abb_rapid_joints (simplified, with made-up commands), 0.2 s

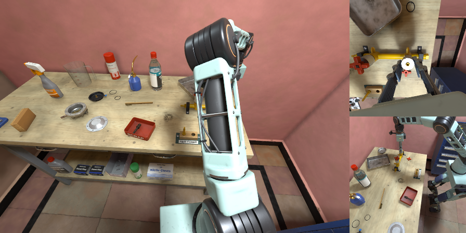R joints -10 45 -49 78 34 72 132, 572 -191 107, 0 0 -100, 11 -99 0, 35. Torso joints 355. Camera -1 128 591, 68 -6 -73, -9 -100 0
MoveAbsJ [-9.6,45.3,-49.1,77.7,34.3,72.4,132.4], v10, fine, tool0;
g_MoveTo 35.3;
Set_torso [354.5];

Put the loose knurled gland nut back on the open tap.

g_MoveTo 50.6;
